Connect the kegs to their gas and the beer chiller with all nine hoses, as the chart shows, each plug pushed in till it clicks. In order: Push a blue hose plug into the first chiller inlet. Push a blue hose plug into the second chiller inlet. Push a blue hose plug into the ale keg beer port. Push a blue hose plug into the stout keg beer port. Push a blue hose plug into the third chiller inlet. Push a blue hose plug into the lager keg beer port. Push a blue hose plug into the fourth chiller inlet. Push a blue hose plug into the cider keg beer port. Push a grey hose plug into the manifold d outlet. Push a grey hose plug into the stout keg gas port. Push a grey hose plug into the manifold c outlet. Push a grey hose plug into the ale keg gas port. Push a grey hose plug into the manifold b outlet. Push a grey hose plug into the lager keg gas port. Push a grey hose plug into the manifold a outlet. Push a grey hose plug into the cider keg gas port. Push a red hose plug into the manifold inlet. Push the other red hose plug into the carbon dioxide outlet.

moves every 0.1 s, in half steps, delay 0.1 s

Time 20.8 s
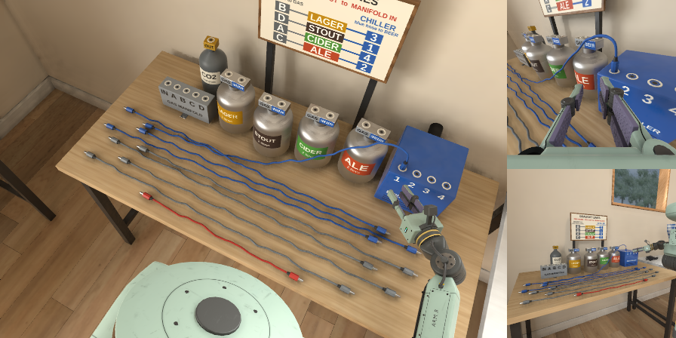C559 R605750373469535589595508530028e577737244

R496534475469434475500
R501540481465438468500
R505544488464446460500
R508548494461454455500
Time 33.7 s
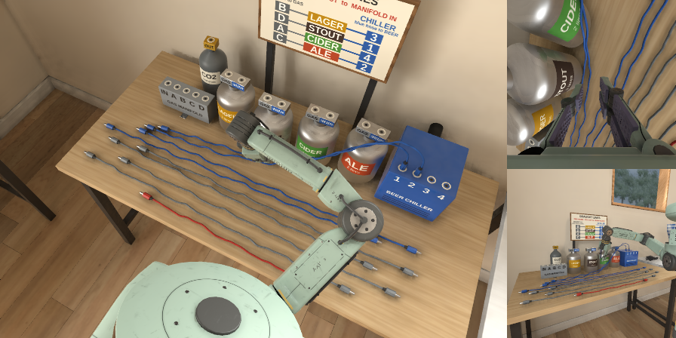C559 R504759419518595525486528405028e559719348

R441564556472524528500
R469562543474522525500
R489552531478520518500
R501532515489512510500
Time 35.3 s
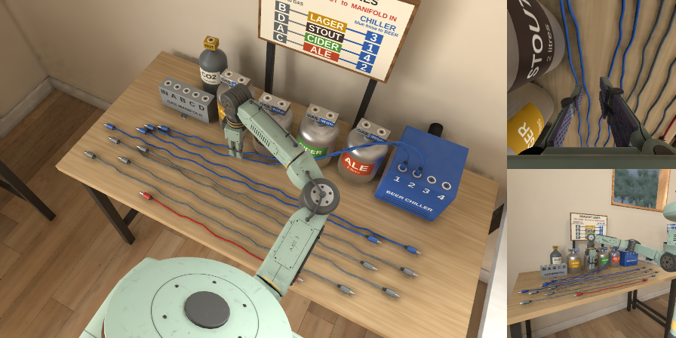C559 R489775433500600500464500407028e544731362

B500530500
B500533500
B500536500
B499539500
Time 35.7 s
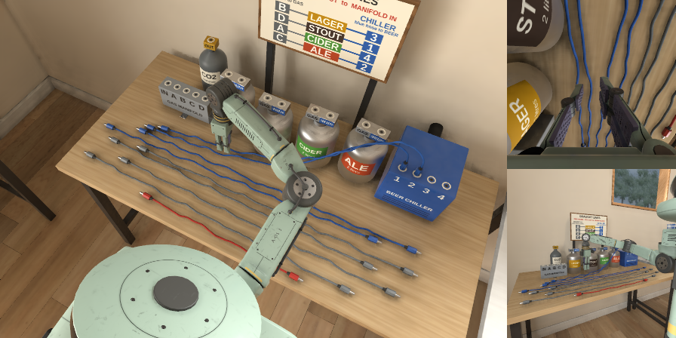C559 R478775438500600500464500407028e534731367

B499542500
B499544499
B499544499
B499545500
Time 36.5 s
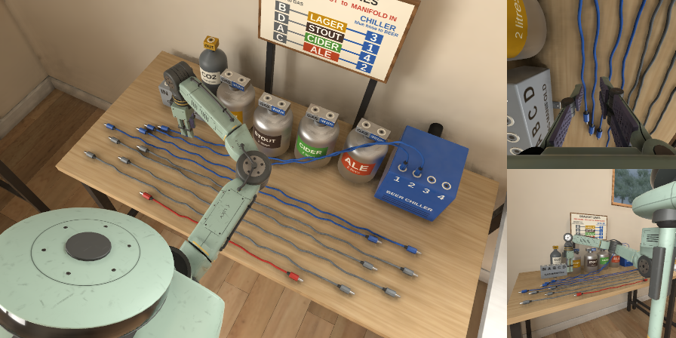C559 R443775455500600500464500407028e498731385

B499541500
B499540500
B499537500
B500533500
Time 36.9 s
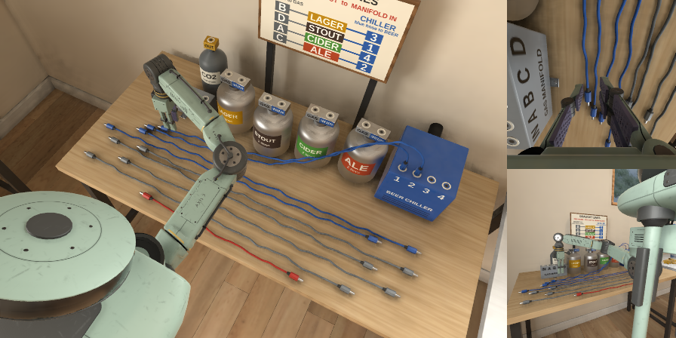C559 R428775463500600500464500407028e483731392

B500529500
B500526500
B499522500
B500517500
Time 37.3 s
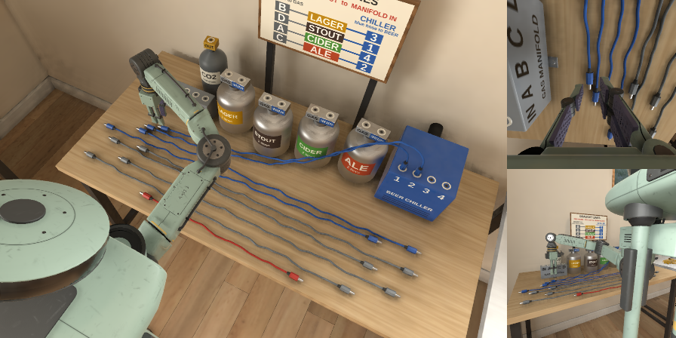C559 R419775467500600500464500407028e475731396

B500512500
B500507499
hold
hold
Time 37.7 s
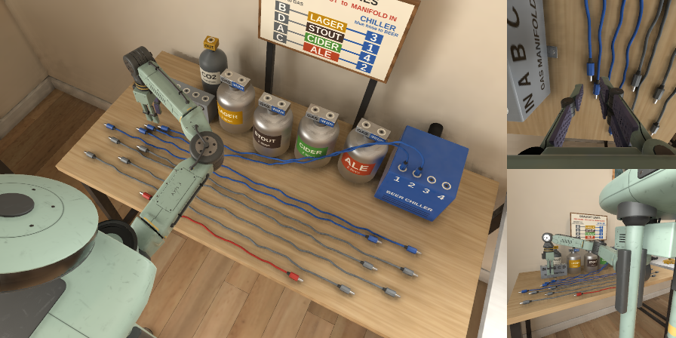C559 R416775469500600500464500407028e470731399

hold
hold
R522510495
R543520491
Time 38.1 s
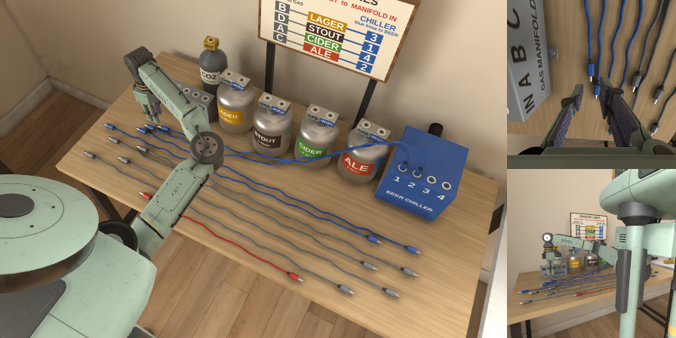C559 R416775469500600500464500407028e470731399

R543536491
R529546494500498500500
R516548496
R508540498e507512496
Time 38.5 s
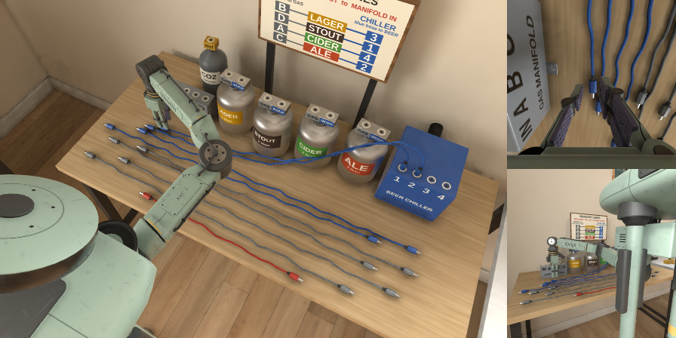C559 R424783467500600500464500407028e476735395

R504532498e504506498
R503522501e502506499
R505512509e497510504
R507506517e494506505
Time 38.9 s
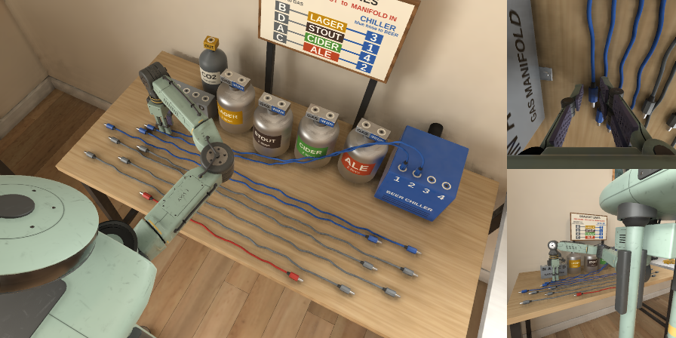C559 R425789468500600500464500407028e477738395

R506510515
R501520506
R502520504500500500472
hold
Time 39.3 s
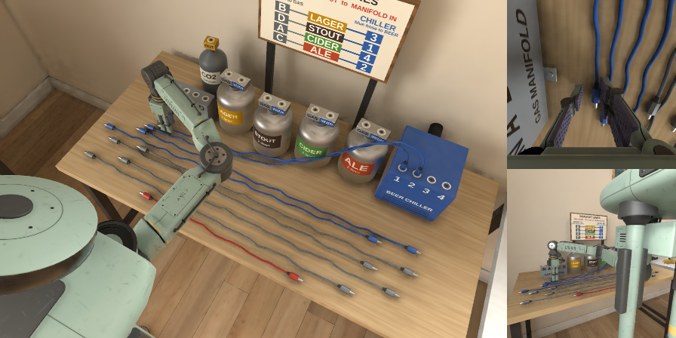C559 R425789469499600500465499407029e476739395

R502520504
hold
hold
hold
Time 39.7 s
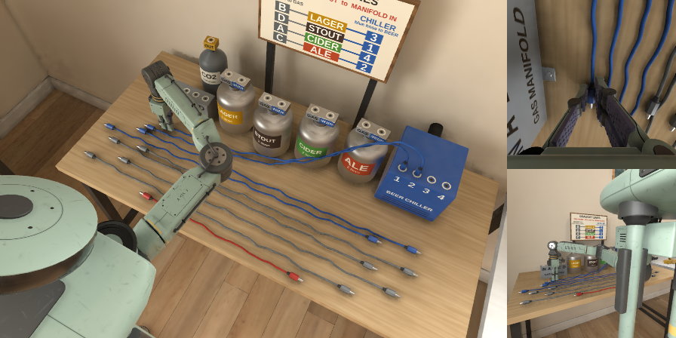C559 R425789469499600499465499406011e476739395

hold
hold
hold
hold
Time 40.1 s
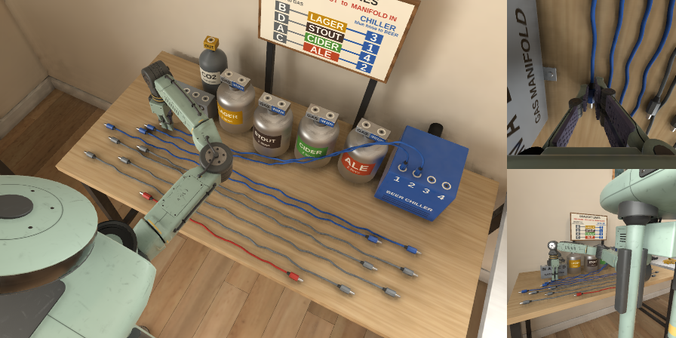C559 R425789469499600500465499406010e476739395

R501504502500500500500
hold
hold
hold
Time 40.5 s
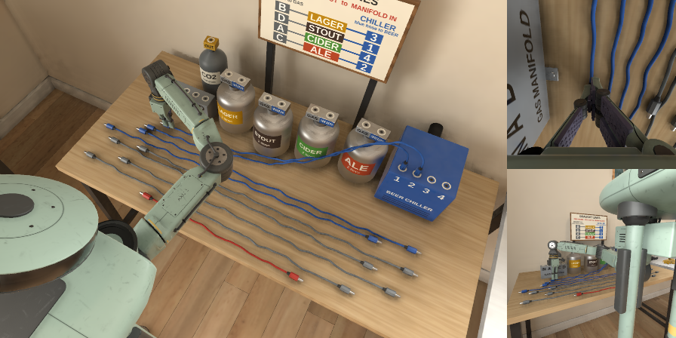C559 R426788470499600500465500407000e476739395

hold
R500500500500500500500
hold
hold
hold
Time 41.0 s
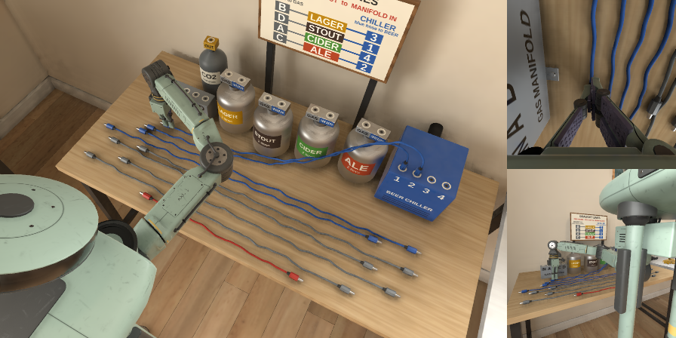C559 R426788470499600500464500407000e476739395

R500502500500500500528
hold
hold
hold
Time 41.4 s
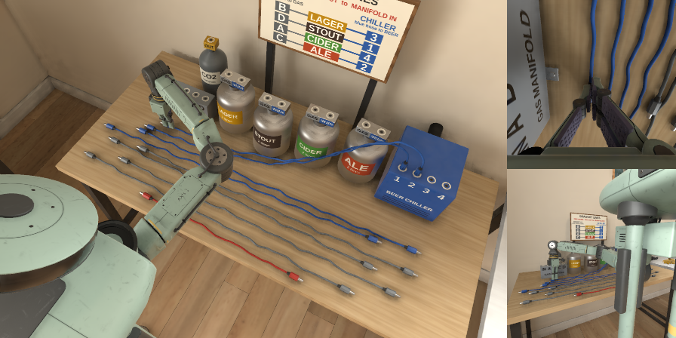C559 R426788470499600500465500407009e476739395

hold
hold
R498498501
R490480498499500498500
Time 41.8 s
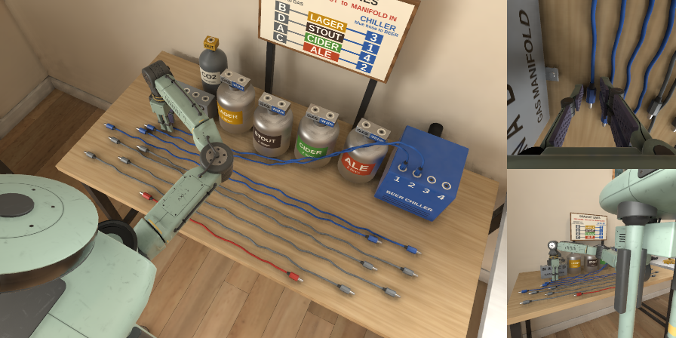C559 R426789470499600500465500407028e476739395

R478458498
R464446496501500497500
R460450496501502497500
R470470498
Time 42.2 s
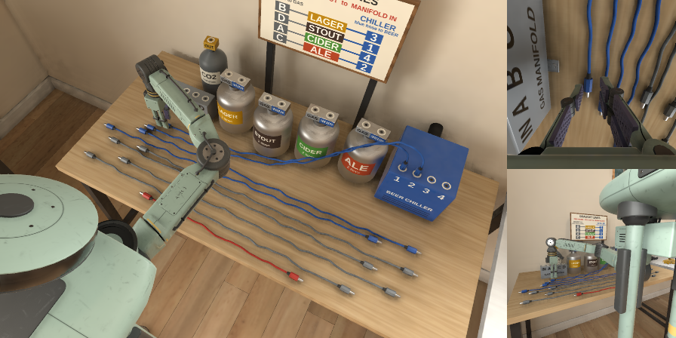C559 R420780469501600500464501407028e472734398

R488488499499500498500
hold
hold
R524518503499506503500
